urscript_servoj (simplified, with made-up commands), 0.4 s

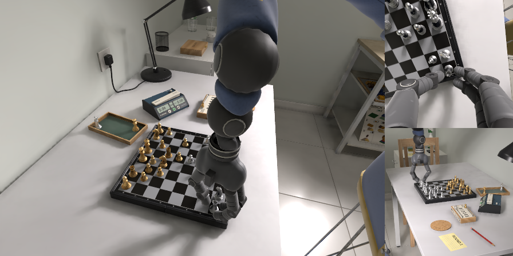R joints 117 13 -118 133 -57 6 41, 488 24 57, 0 0 -100, -97 26 0, 20, tips 0 -22 177, 15 20 178, -15 20 178. Torso joints 538. Camera 442 338 532, 26 -74 -62, -93 -36 4
servoj([2.0465, 0.2236, -2.0543, 2.3232, -0.9996, 0.1007, 0.7071])
rq_move(222)
set_thumb([0.000, -0.022, 0.177])
set_index([0.015, 0.020, 0.178])
set_middle([-0.015, 0.020, 0.178])
set_torso([0.538])

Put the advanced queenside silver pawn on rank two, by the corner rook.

servoj([2.0945, 0.2602, -2.0173, 2.3300, -1.0206, 0.1721, 0.7542])
rq_move(221)
set_index([0.015, 0.021, 0.178])
